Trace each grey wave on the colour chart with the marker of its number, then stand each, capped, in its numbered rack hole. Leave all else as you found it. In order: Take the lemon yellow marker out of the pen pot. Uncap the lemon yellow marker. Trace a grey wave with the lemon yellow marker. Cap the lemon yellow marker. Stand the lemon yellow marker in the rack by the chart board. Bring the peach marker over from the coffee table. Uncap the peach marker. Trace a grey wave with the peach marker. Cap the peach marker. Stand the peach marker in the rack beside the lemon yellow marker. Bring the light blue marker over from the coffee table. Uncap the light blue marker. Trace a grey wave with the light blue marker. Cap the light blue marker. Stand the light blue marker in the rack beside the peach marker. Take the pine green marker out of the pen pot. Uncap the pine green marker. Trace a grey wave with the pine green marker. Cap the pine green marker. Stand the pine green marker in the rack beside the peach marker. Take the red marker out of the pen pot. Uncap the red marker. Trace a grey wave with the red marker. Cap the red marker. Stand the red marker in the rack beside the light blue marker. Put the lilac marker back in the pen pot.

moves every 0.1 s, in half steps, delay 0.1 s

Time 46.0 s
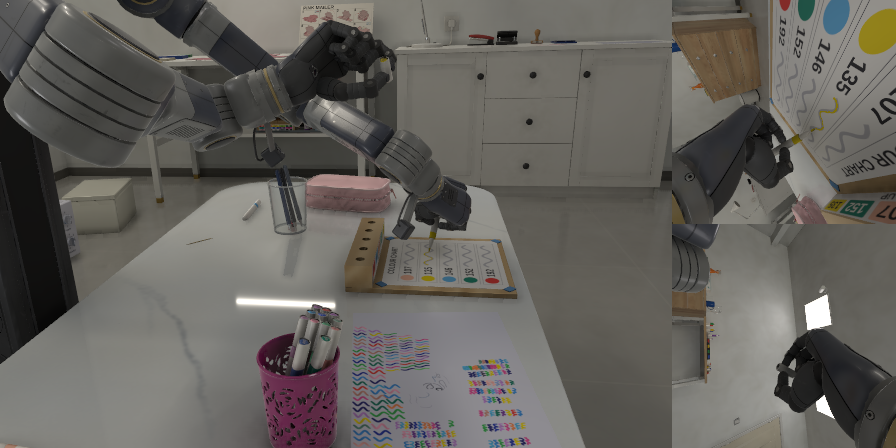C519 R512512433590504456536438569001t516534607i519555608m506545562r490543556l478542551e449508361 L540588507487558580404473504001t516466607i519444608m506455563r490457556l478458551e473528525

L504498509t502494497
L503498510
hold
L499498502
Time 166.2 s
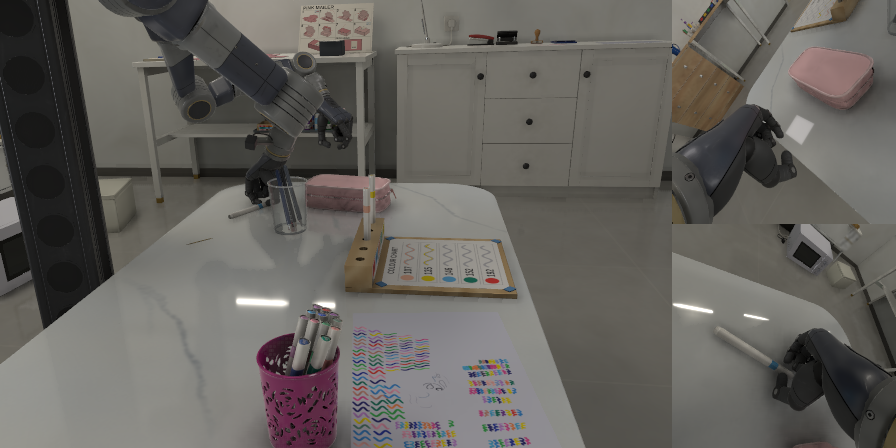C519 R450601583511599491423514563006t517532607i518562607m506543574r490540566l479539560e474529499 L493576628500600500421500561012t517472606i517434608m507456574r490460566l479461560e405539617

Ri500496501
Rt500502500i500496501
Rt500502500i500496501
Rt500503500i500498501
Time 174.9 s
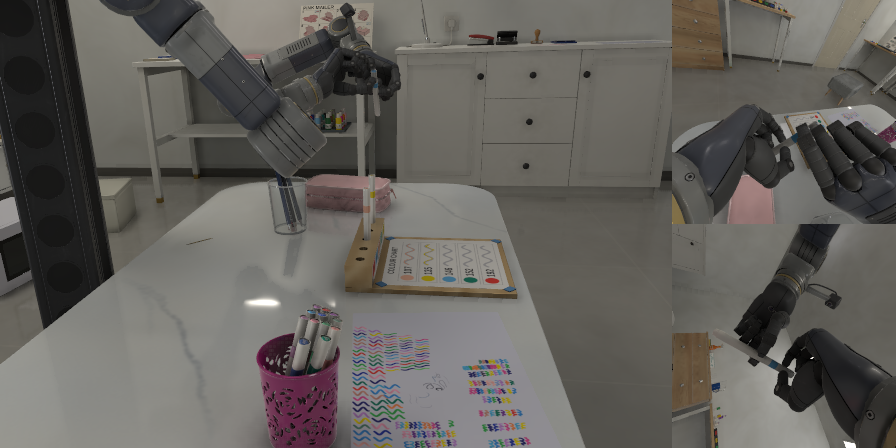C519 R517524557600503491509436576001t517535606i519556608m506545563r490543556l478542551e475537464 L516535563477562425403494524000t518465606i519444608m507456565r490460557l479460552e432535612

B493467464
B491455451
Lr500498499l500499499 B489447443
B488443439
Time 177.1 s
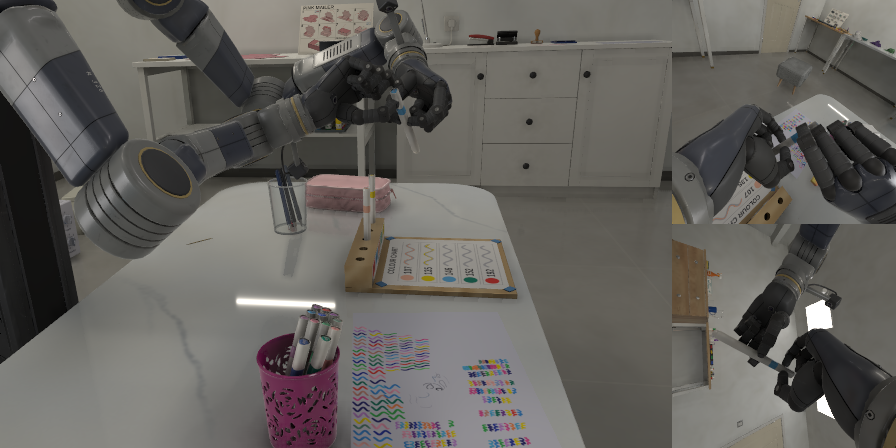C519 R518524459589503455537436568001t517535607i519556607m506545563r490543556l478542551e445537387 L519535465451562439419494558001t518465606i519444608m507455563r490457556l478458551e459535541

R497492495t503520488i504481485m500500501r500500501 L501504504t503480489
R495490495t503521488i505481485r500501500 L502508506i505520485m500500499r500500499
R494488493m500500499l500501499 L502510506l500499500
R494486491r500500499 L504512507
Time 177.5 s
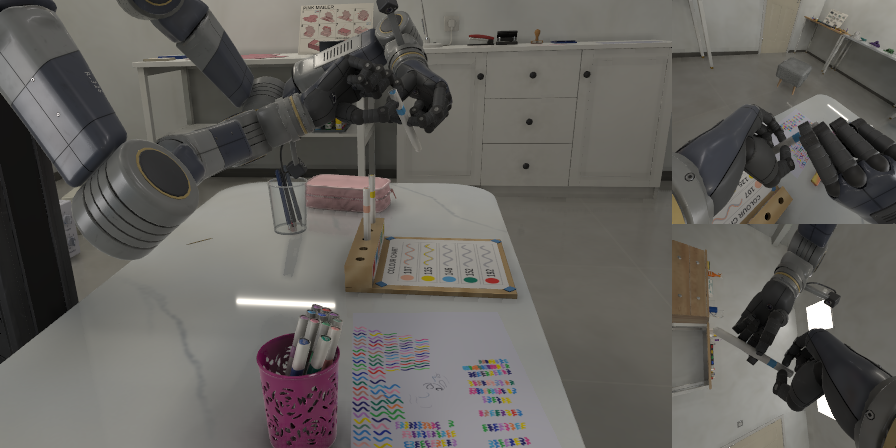C519 R518523459589504455537437568000t520535606i519556607m506545564r490543557l479541552e444537387 L519535465451562439419494559000t519465605i519445608m507455563r490457557l479459551e459535541

R495488495 L503508503
L500504500
R498498499
hold
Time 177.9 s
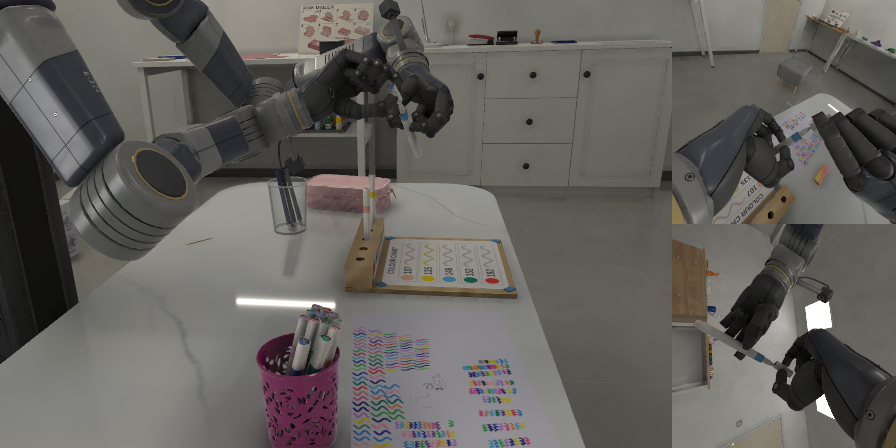C519 R517521458589503455537436568000t520536606i519556607m506545563r490543556l478542551e444537386 L520538466451562439419494558000t518464605i519444608m507455563r490457556l478458551e459536541

L498498499
R498498499t499518490i504482486 Lt502483491i505519485l500500499
R497496497t498513493i503485489m500501499 L498502501t501487494i504516489
R495494495t498511495i503487491 L501504504t501489496i503514491
R495492495t497509496i502489492 L501506504t501491497i503512492
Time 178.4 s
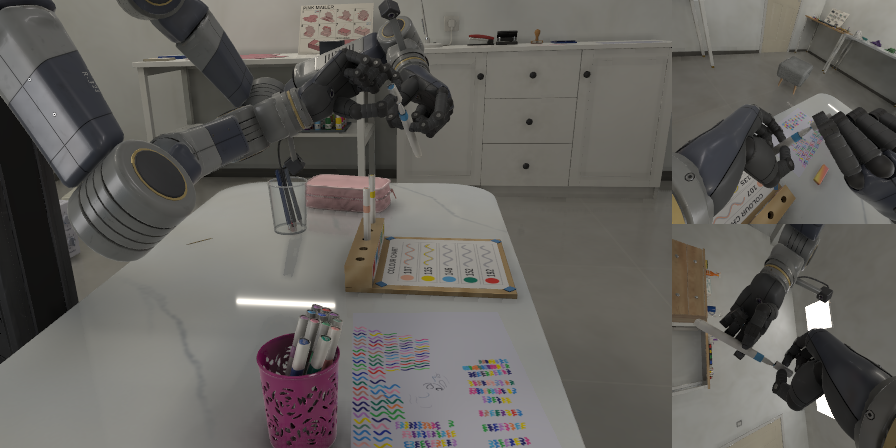C519 R517521457589503455537436568000t520536606i519556608m506545563r490543556l478542551e444537386 L520538466451562439419494558000t518464605i519444608m507455563r490457556l478458551e459536541

R497492495t499507497i502490493 L501504504t500493497i502511492
Rt499506497 Lt500493497i502510493
Rt500505498i500491494 L498500501t500494498i501509494
R498498499i497493495
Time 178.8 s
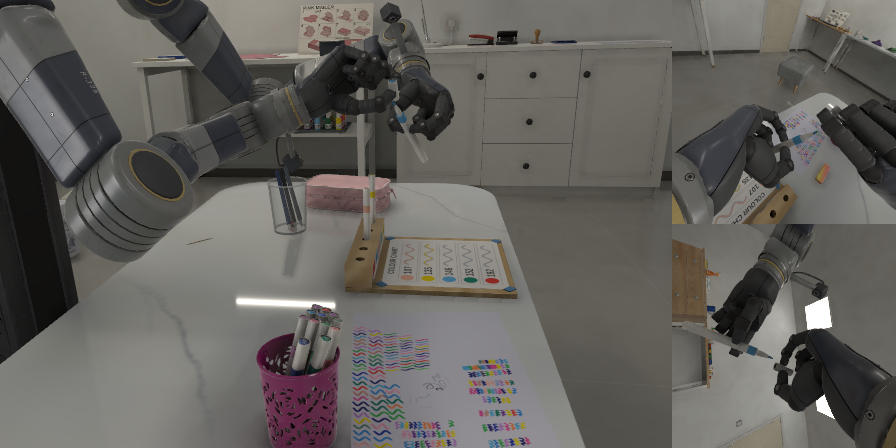C519 R516520456589504455537436568000t517535607i523555607m506546562r490543556l478542551e443537385 L521539467451562439419494558000t517465606i522445608m507455563r490457556l478458550e458536541

Lt502495498i501508495
Rt501505498
Ri501493495 Lt501495498i501507495
hold
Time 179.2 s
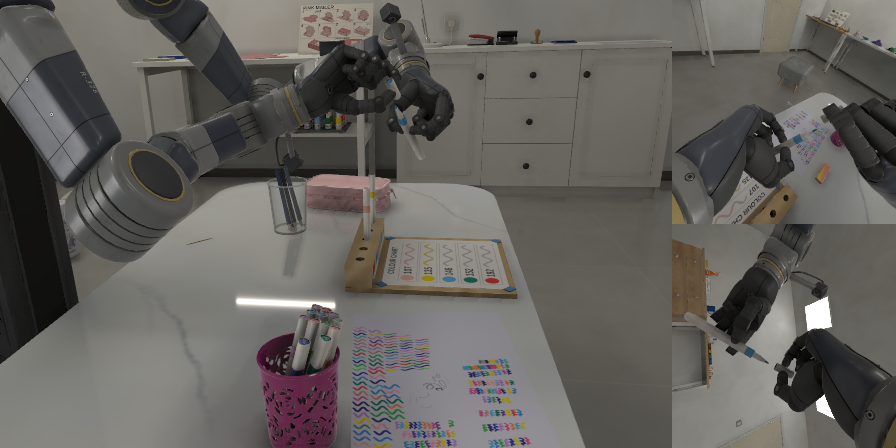C519 R516520456589503455537436568002t518534607i519556607m506546562r490543556l478542551e443537385 L521539467451562439419494558001t518466607i520445608m507455563r490457556l478458550e458536541

Ri501494496
hold
hold
hold
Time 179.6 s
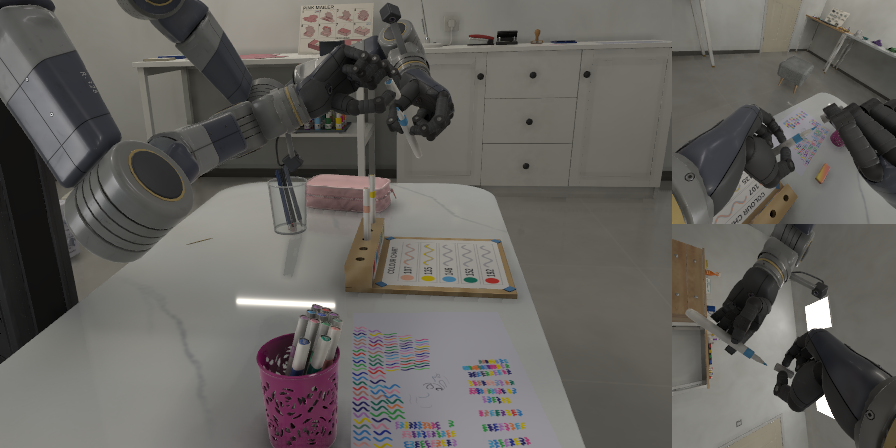C519 R516520456589503455537436568002t518534607i519556607m506546562r490543556l478542551e443537385 L521539467451562439419494558001t518466607i519445608m507455563r490457556l478458550e458536541

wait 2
R493490487 L503506505504500499500
R489480472 L509514512512500497500
R486476452 L514520515525500493500
R484476432 L518526514537500490500
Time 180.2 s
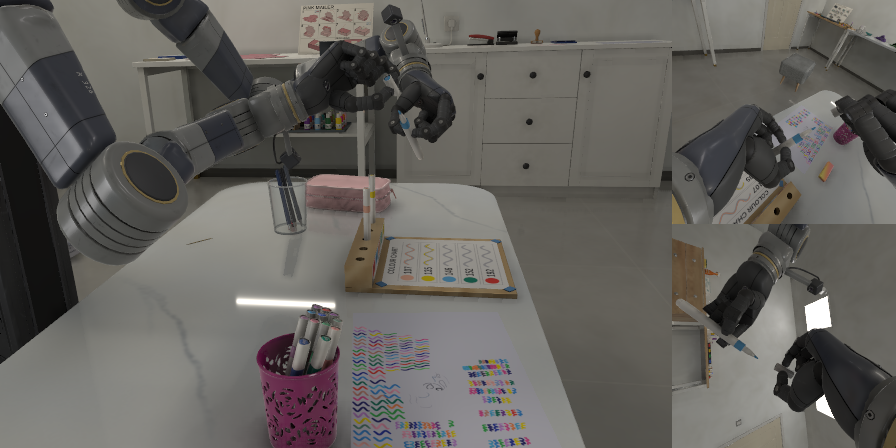C519 R515518454589504455537436568002t518534607i519556607m506546562r490543556l478542551e442537382 L522541469452565441419492558001t518466607i519445608m507455563r490457556l478458550e459535542

R488478421e467478428 L520528513546498486500
R490482420 L518528514550498485500
R492488436 L520526513550498487500
R493492456 L520526511552500486500e541456498
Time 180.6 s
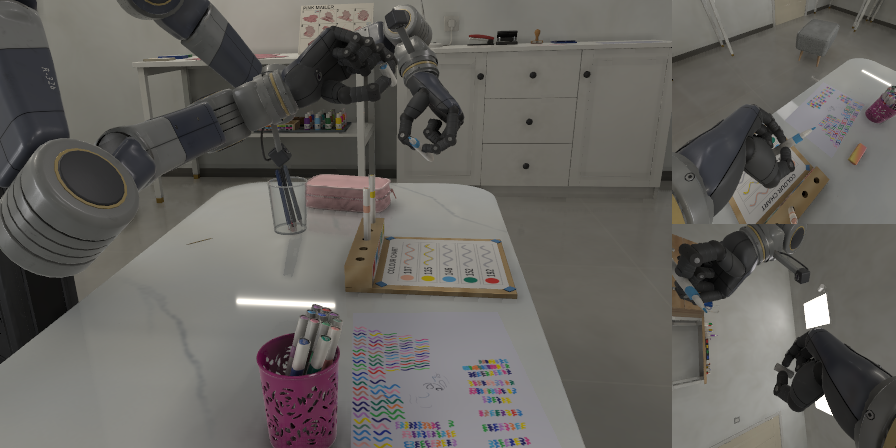C519 R513513438589503455536436568002t518534607i519556607m506546562r490543556l478542551e435533367 L527548473459584466417481553001t518466607i519445608m507455563r490457556l478458550e465529544

R497496480 L520528513552500485500e540458494
R498496494 L520530513550498485500e537464484
L520530511550498487500e535466476
L520530511552498486500
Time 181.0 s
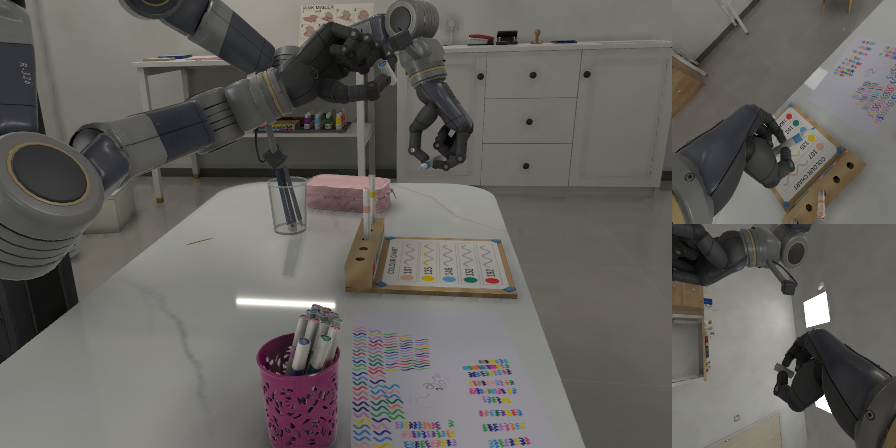C519 R512512432589504455537436568002t518534607i519556607m506546562r490543556l478542551e431531362 L531554477467594497415472544001t518466607i519445608m507455563r490457556l478458550e473520542

L520532511552500485500
L520532513550500485500
R498500501 L520534513550500487500
L520534513552498486500
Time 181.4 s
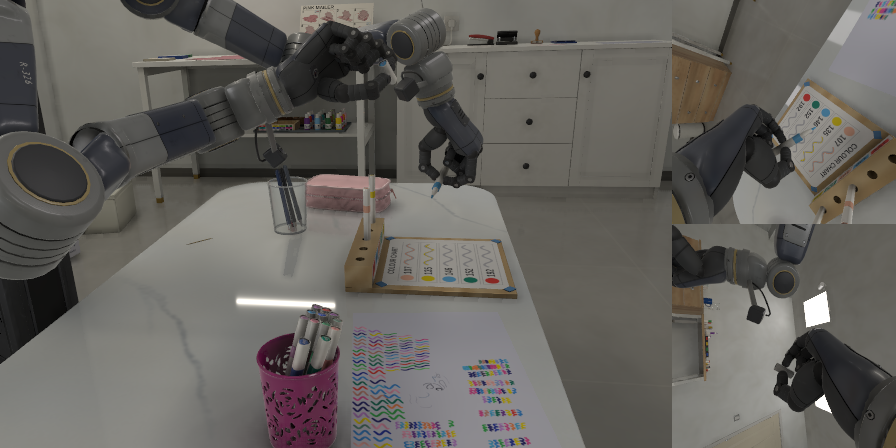C519 R512512432589504455537436567002t518534607i519556607m506546562r490543556l478542551e431531362 L537562482478590538411465529001t518466607i519445608m507455563r490457556l478458550e480514534

L520536511552498485500
L520536511548500486500e515490432
L516540512540500488500
L513544511532500490500
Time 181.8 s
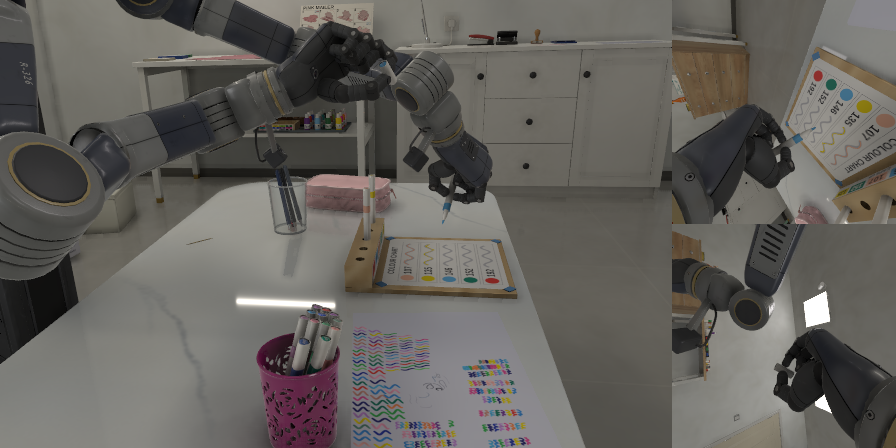C519 R512512432589504455537436567002t518534607i519556607m506546562r490543556l478542551e431531362 L542570486485571569407466515001t518466607i519445608m507455563r490457556l478458550e485512520

L506552507519500495500
L501554502508500498500
L498544501
L498528501
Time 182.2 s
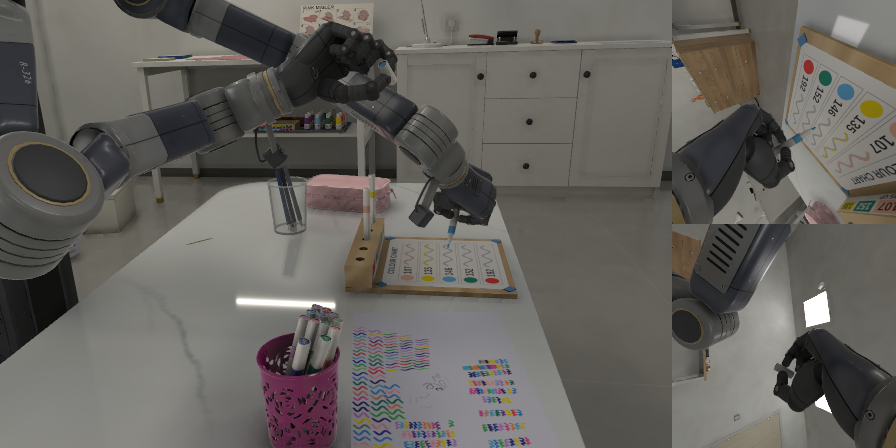C519 R512512432589504455537436567002t518534607i519556607m506546562r490543556l478542551e431531362 L544580488487559580406468509001t518466607i519445608m507455563r490457556l478458550e484515510

L498512501
hold
hold
hold
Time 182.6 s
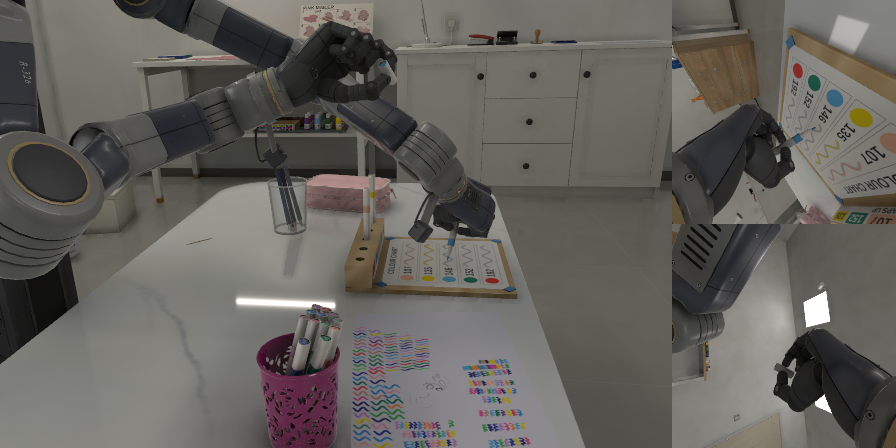C519 R512512432589504455537436567002t518534607i519556607m506546562r490543556l478542551e431531362 L544584488488559580406468509001t518466607i519445608m507455563r490457556l478458550e483517508

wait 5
L501498502
hold
hold
hold
L499508502
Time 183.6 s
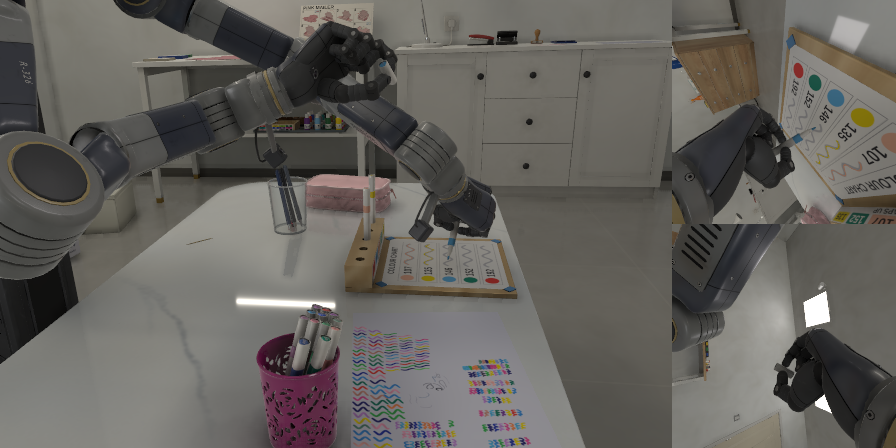C519 R512512432589504455537436567002t518534607i519556607m506546562r490543556l478542551e431531362 L545584488488559580406468509001t518466607i519445608m507455563r490457556l478458550e483516508

L501516504
L503516505
L504512507
L502506506
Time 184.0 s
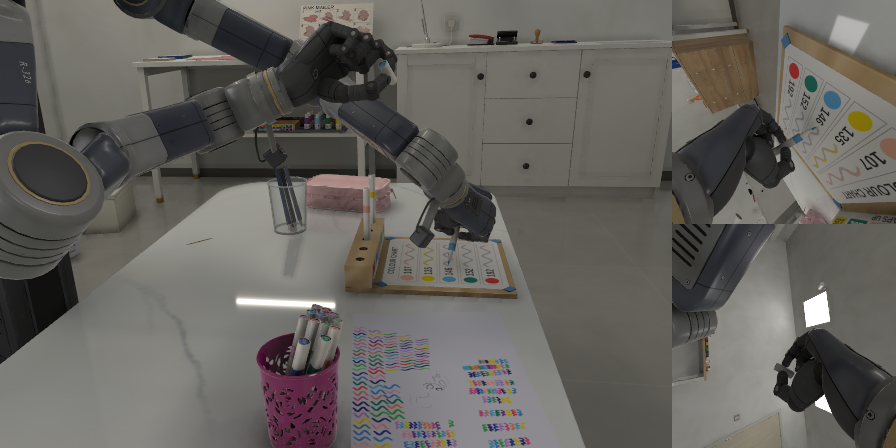C519 R512512432589504455537436567002t518534607i519556607m506546562r490543556l478542551e431531362 L545587489488559580406468509001t518466607i519445608m507455563r490457556l478458550e482517507

hold
hold
hold
hold
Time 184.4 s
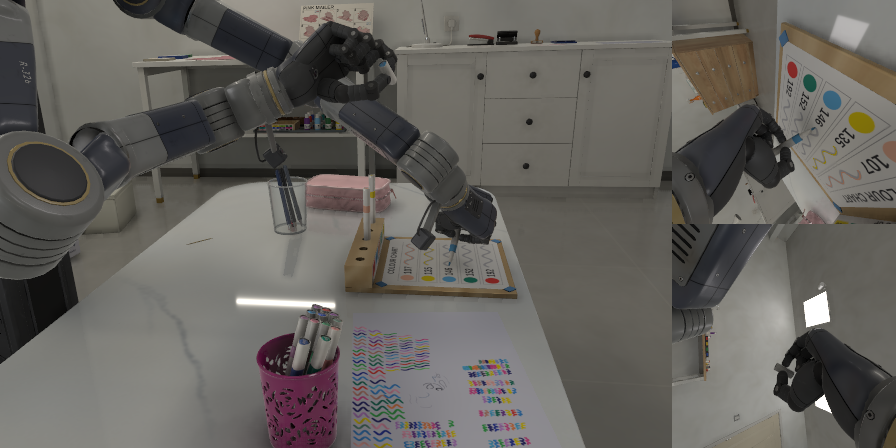C519 R512512432589504455537436567002t518534607i519556607m506546562r490543556l478542551e431531362 L546588489488559580406468509001t518466607i519445608m507455563r490457556l478458550e482518507

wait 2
L493500506
L487500512i501506496
L488498516
L493498514
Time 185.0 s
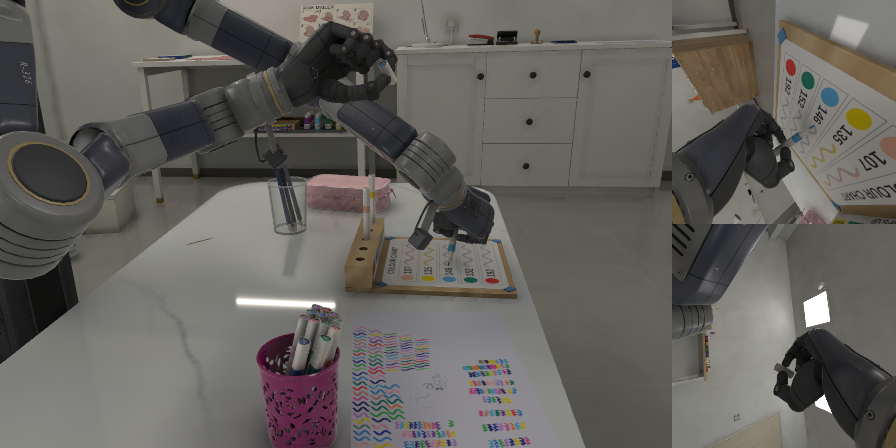C519 R512512432589504455537436567002t518534607i519556607m506546562r490543556l478542551e431531362 L545588490488559580406468509001t518466607i519445608m507455563r490457556l478458550e482518510

L499500513
L503500512
L507498511
L509498510
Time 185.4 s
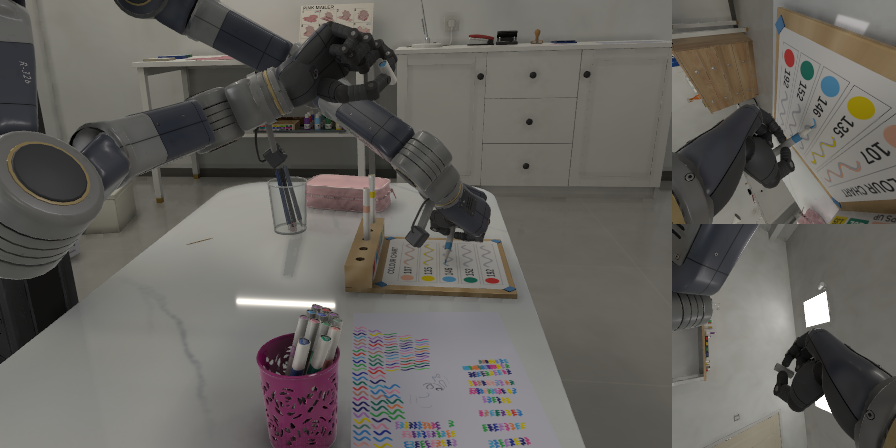C519 R512512432589504455537436567002t518534607i519556607m506546562r490543556l478542551e431531362 L544588493488559580406468509001t518466607i519445608m507455563r490457556l478458550e482519512

L506498507
hold
hold
hold
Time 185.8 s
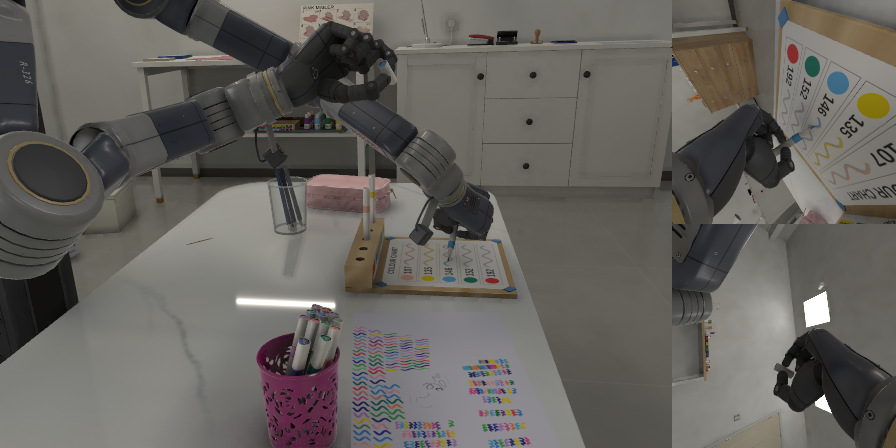C519 R512512432589504455537436567002t518534607i519556607m506546562r490543556l478542551e431531362 L546588494488559580406468509001t518466607i519445608m507455563r490457556l478458550e482518512

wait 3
L503498505
L509498510
L509498512
L507500511e504494501
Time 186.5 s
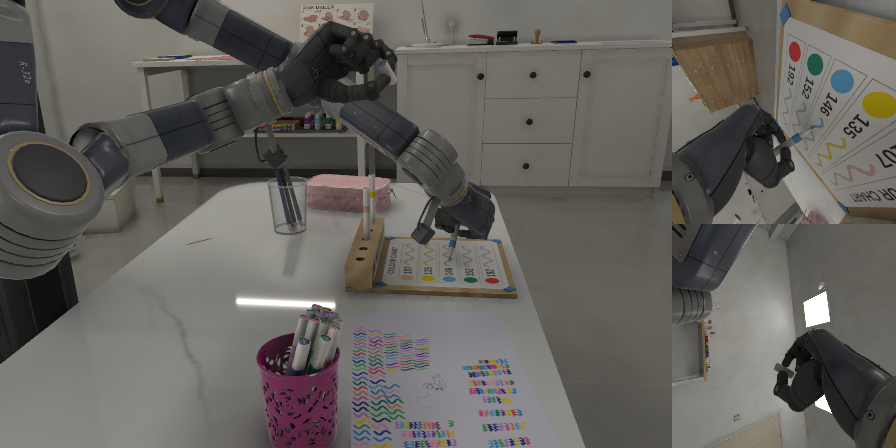C519 R512512432589504455537436567002t518534607i519556607m506546562r490543556l478542551e431531362 L547588495488559580406468509001t518466607i519445608m507455563r490457556l478458550e482518513

L501500512e503494505
L497498513
L493498512
L491498513
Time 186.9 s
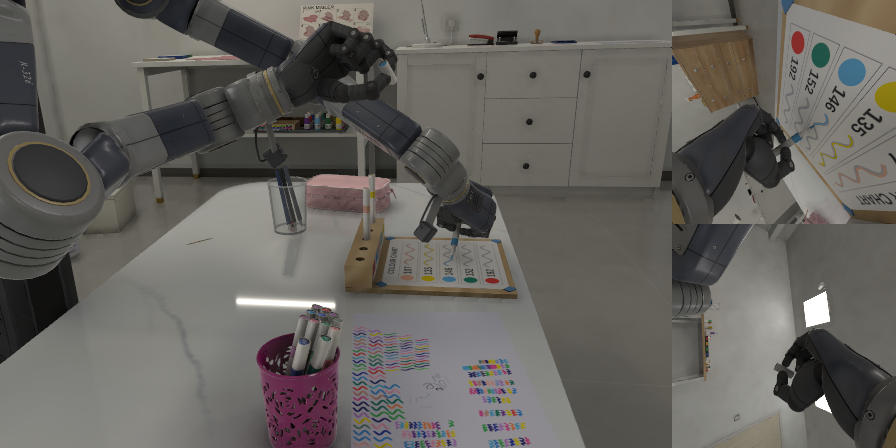C519 R512512432589504455537436567002t518534607i519556607m506546562r490543556l478542551e431531362 L548588498488559580406468509001t518466607i519445608m507455563r490457556l478458550e482517514

L489498513
L489498513
hold
hold
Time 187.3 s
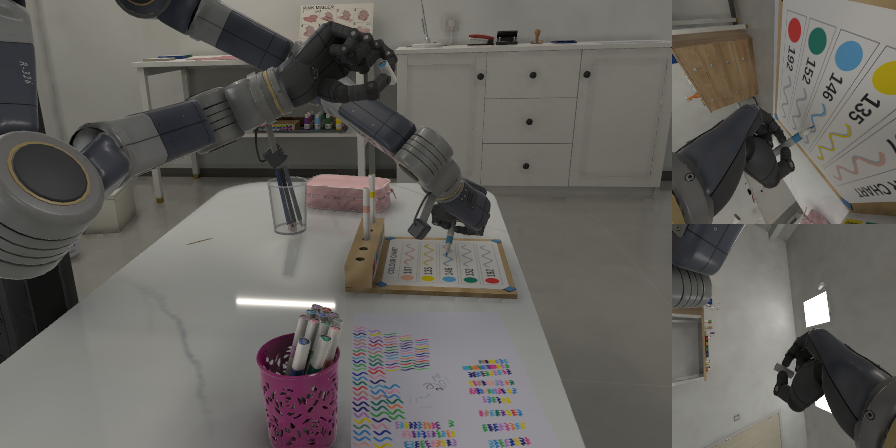C519 R512512432589504455537436567002t518534607i519556607m506546562r490543556l478542551e431531362 L546588501488559580406468509001t518466607i519445608m507455563r490457556l478458550e482518519

hold
hold
Rt499505498
hold
hold
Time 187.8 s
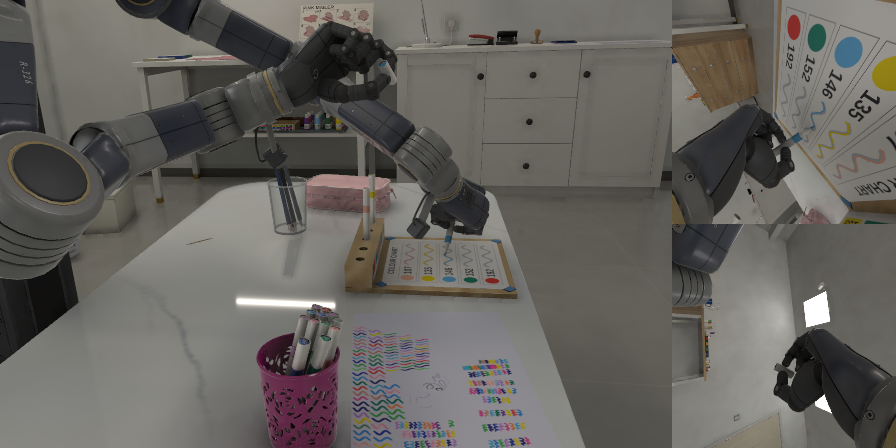C519 R512512432589504455537436567002t517534607i519556607m506546562r490543556l478542551e431531362 L546588501488559580406468509001t518466607i519445608m507455563r490457556l478458550e482518519

L497500505
L496500509
L499498513
L503498512
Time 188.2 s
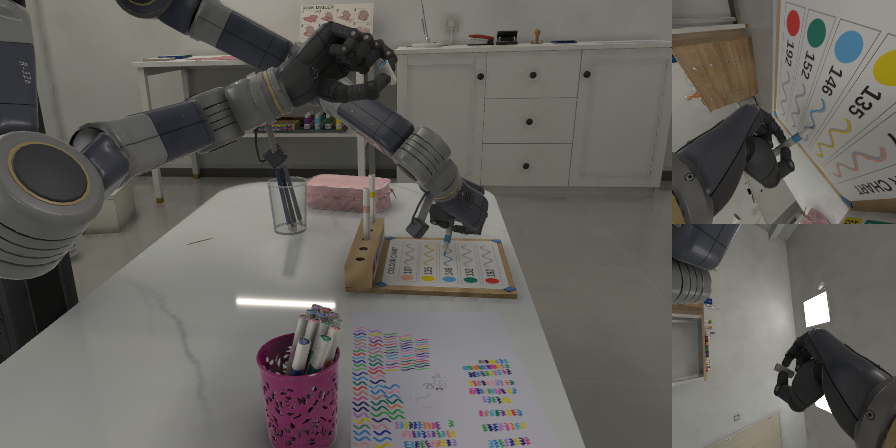C519 R512512432589504455537436567002t517534607i519556607m506546562r490543556l478542551e431531362 L545588502488559580406468509001t518466607i519445608m507455563r490457556l478458550e481518520

L506498509
L508498508
L509498510
L509498510
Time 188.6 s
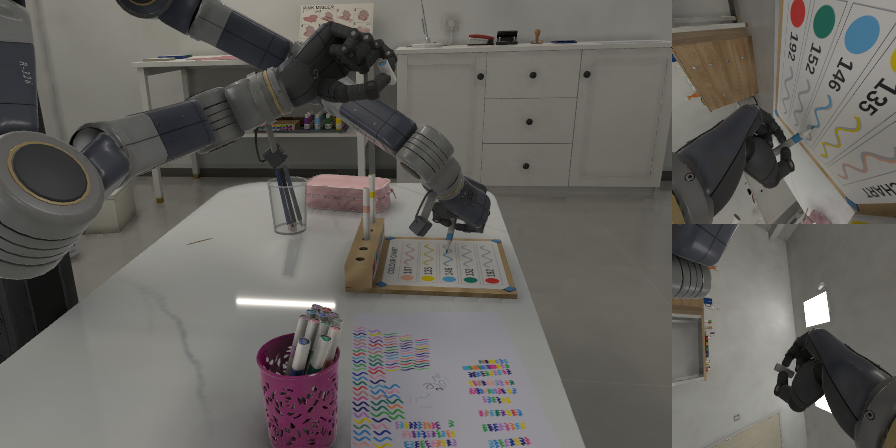C519 R512512432589504455537436567002t517534607i519556607m506546562r490543556l478542551e431531362 L547588504488559580406468509001t518466607i519445608m507455563r490457556l478458550e481518521

L509498510
L508500508
L504500509
L502498508
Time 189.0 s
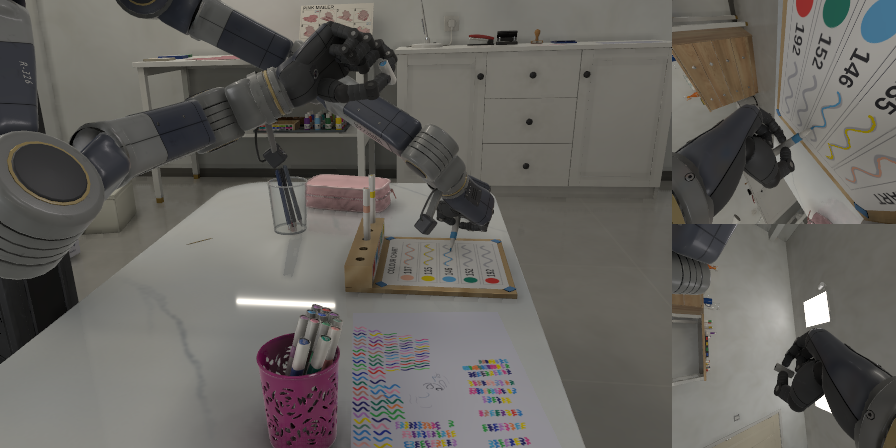C519 R512512432589504455537436567002t517534607i519556607m506546562r490543556l478542551e431531362 L549588506488559580406468509001t518466607i519445608m507455563r490457556l478458550e482518520

L500498506
hold
hold
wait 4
L497498505t499494497
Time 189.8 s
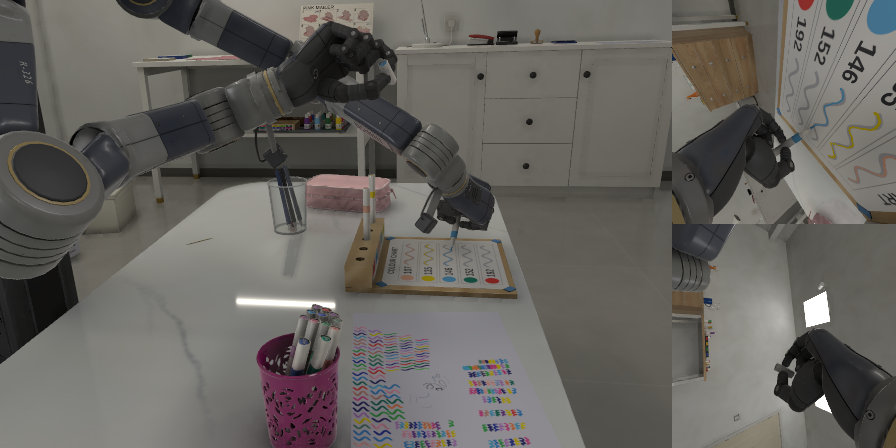C519 R512512432589504455537436567002t517534607i519556607m506546562r490543556l478542551e431531362 L549588507488559580406468509001t518466607i519445608m507455563r490457556l478458550e481518521

L494498510
L491500513
L489500513
L489498513
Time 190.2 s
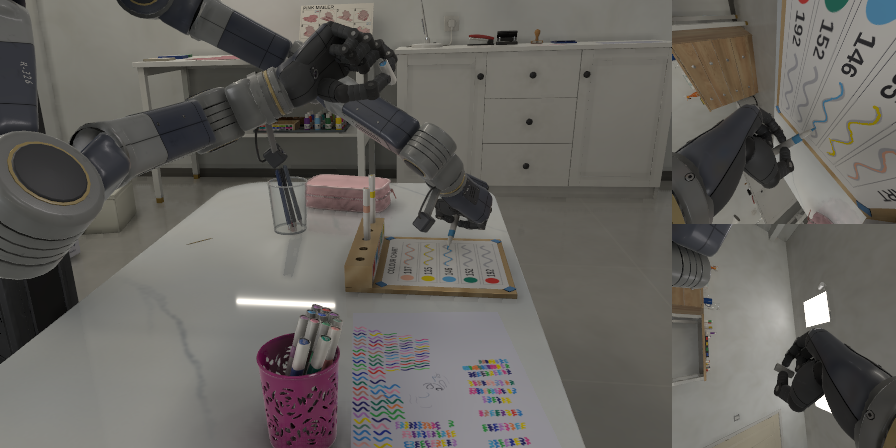C519 R512512432589504455537436567002t517534607i519556607m506546562r490543556l478542551e431531362 L549588509488559580406468509001t517466606i519445608m507455563r490457556l478458550e481518523

L491498513
L495498512
L497498511
L501498512
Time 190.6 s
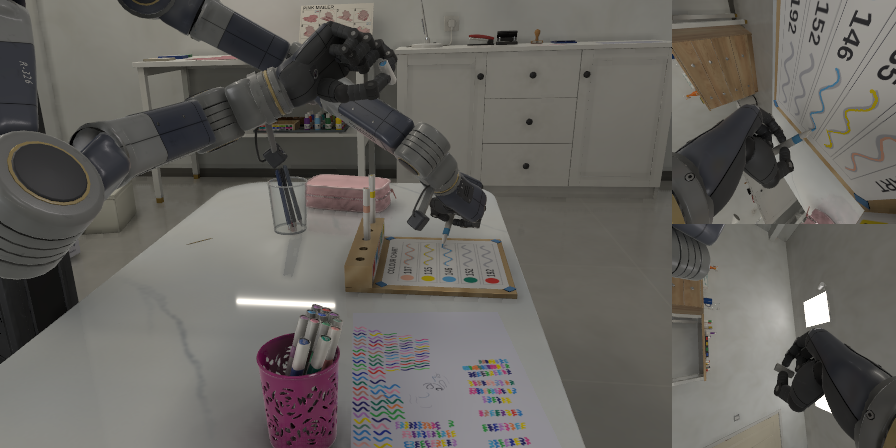C519 R512512432589504455537436567002t517534607i519556607m506546562r490543556l478542551e431531362 L547588511488559580406468509001t517466606i519445608m507455563r490457556l478458550e480519527

L505498511
L508498508
L508496506
L502490499
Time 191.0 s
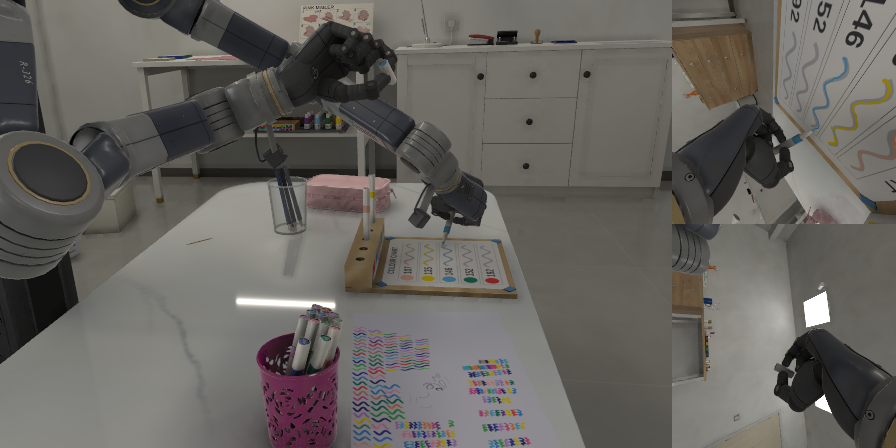C519 R512512432589504455537436567002t517534607i519556607m506546562r490543556l478542551e431531362 L548588514488559580406468509001t517466606i519445608m507455563r490457556l478458550e480519528

L497484495
L495476495
L498472499e506484509
L498480501t501495498
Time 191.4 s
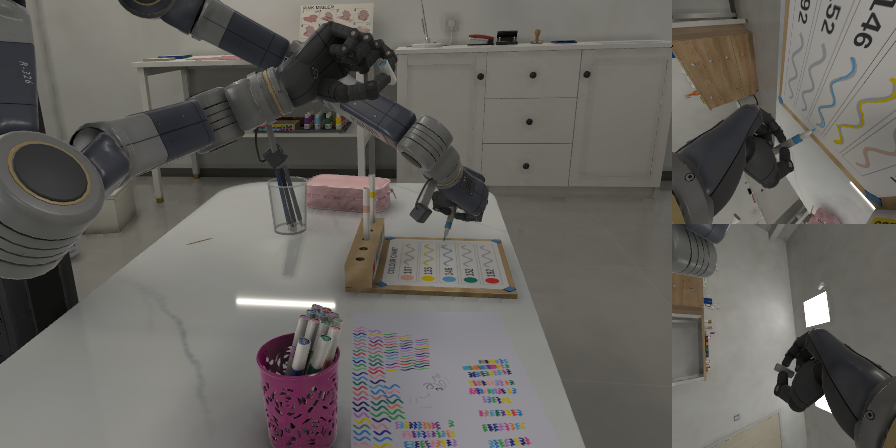C519 R512512432589504455537436567002t517534607i519556607m506546562r490543556l478542551e431531362 L548585513488559580406468509001t517466606i519445608m507455563r490457556l478458550e480518529

hold
hold
hold
hold
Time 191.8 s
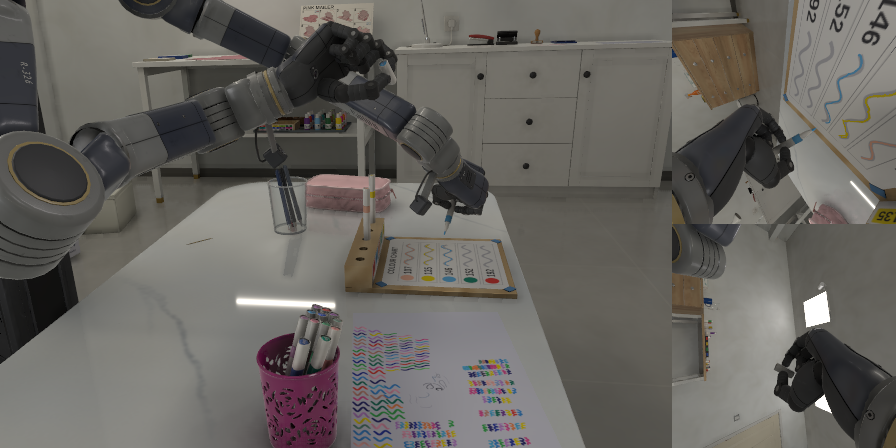C519 R512512432589504455537436567002t517534607i519556607m506546562r490543556l478542551e431531362 L548583513488559580406468509001t517466606i519445608m507455563r490457556l478458550e481516530

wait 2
L499504490
L499510480
L498512476
L496510478
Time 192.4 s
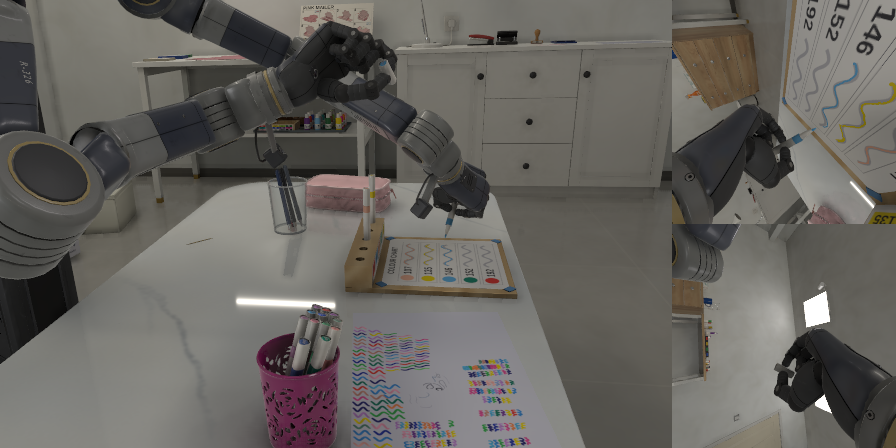C519 R512512432589504455537436567002t517534607i519556607m506546562r490543556l478542551e431531362 L548584511488559580406468509001t517466606i519445608m507455563r490457556l478458550e481516527

L497510488
L499510498
L501510504
L503510505
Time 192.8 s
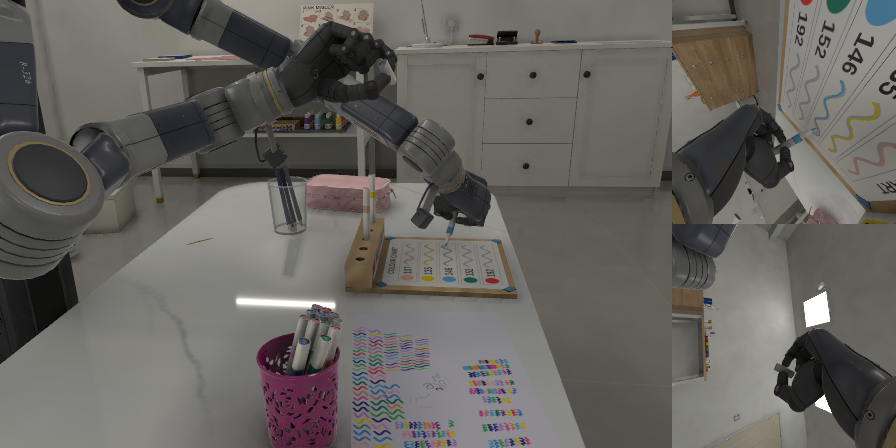C519 R512512432589504455537436567002t517534607i519556607m506546562r490543556l478542551e431531362 L548587508488559580406468509001t517466606i519445608m507455563r490457556l478458550e481518524

L502506506
hold
L498500501
hold
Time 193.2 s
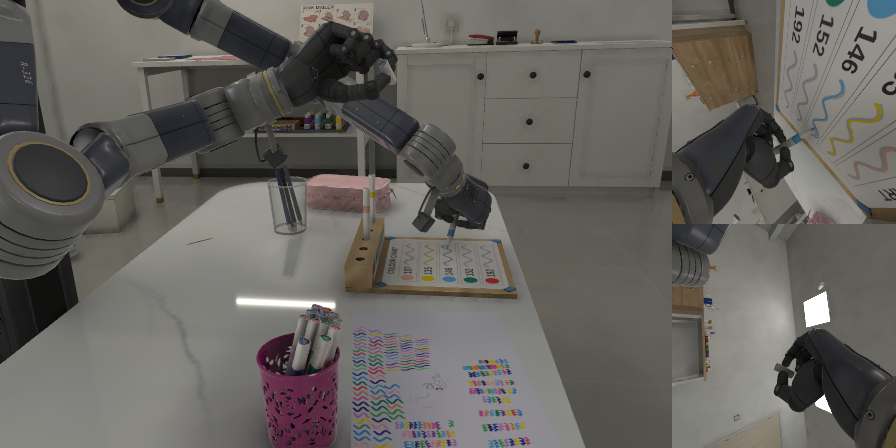C519 R512512432589504455537436567002t517534607i519556607m506546562r490543556l478542551e431531362 L549588509488559580406468509001t517466606i519445608m507455563r490457556l478458550e481518524

hold
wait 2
Rt501506498i501494497 L498498501
L497498503
L496498507
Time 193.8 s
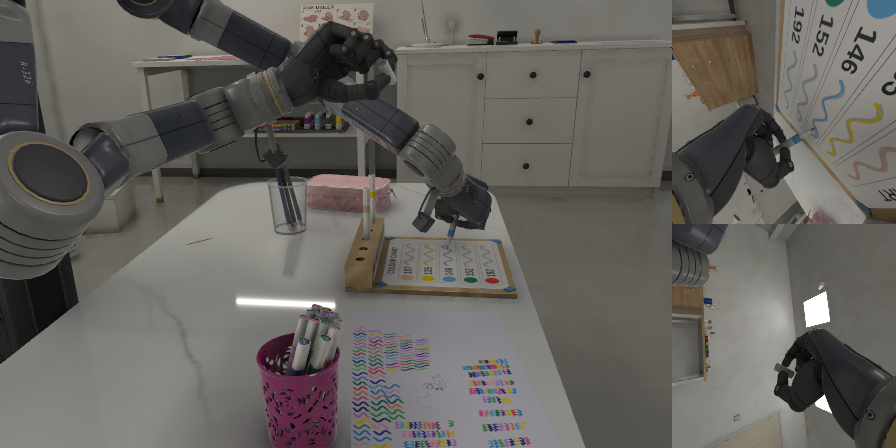C519 R512512432589504455537436567002t517534607i519556608m506546562r490543556l478542551e431531362 L549588509488559580406468509001t517466606i519445608m507455563r490457556l478458550e481518524

L493500512
L493498514
L495498514
L501498510
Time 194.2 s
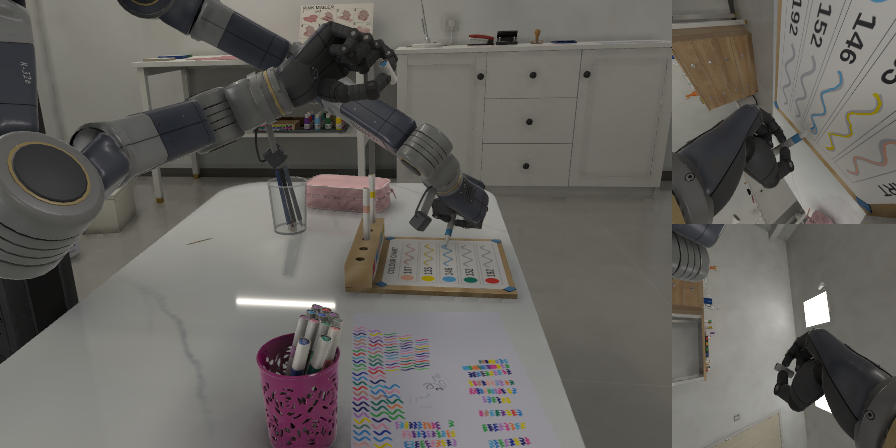C519 R512512432589504455537436567001t518535607i519556608m506546562r490543556l478542551e431531362 L548588511488559580406468509001t517466606i519445608m507455563r490457556l478458550e480518526

L505498511
L509498510
L508498508
L504492499
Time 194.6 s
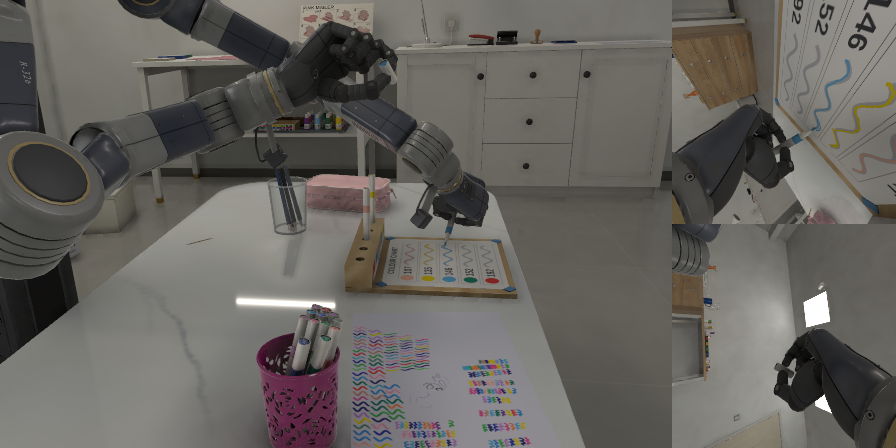C519 R512512432589504455537436567001t518535607i519556608m506546562r490543556l478542551e431531362 L549588514488559580406468509001t517466606i519445608m507455563r490457556l478458550e480518527

L497484495
L495474495
L498470499
L500480500
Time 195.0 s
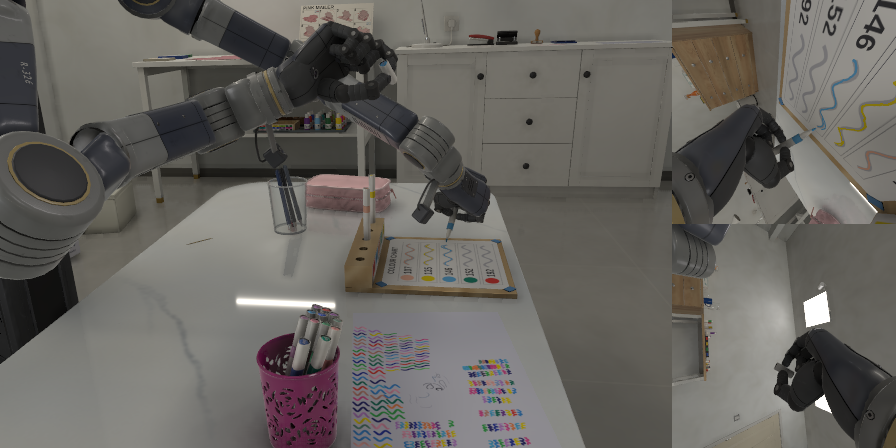C519 R512512432589504455537436567001t518535607i519556608m506546562r490543556l478542551e431531362 L549585513488559580406468509001t517466606i519445608m507455563r490457556l478458550e480517528

hold
hold
hold
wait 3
L498484499
